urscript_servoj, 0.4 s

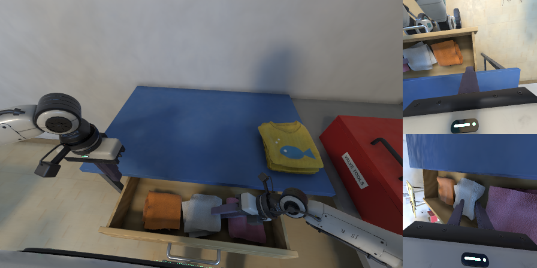R joints 24 49 -68 110 -105 40 40, 306 -39 709, 1 71 -71, 0 -71 -71, 35. L joints 69 73 -78 129 80 -88 -122, 339 295 868, 0 0 -100, -3 100 0, 0. Torso joints 351. Base. Head 6 49. Camera 148 8 1318, 66 7 -75, 10 -99 0
servoj([0.4185, 0.8498, -1.1800, 1.9233, -1.8347, 0.7020, 0.6997]) # right
rq_move(186) # right
servoj([1.2112, 1.2681, -1.3587, 2.2558, 1.4041, -1.5405, -2.1281]) # left
rq_move(255) # left
set_torso([0.351])
set_base([0.000, 0.000, 0.0000])
set_head([0.1007, 0.8495])

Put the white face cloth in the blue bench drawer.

servoj([0.4621, 0.8877, -1.1718, 2.0097, -1.9102, 0.7980, 0.8243]) # right
set_head([0.0986, 0.8500])
